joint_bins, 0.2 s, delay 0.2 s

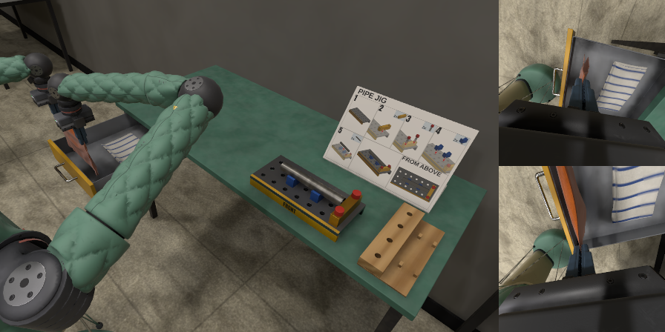R joints 110 4 -96 108 107 -80 27, 528 250 960, 1 0 -100, 97 -26 1, 3. L joints 125 79 -115 124 100 -94 118, 586 457 961, 0 0 -100, 96 -27 0, 2. Torso joints 515. Base. Camera -26 -710 1665, 68 35 -64, 48 -87 4

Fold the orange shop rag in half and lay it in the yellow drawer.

127 127 127 129 127 129 130 13 127 130 128 130 126 128 128 0 128 128 128 128
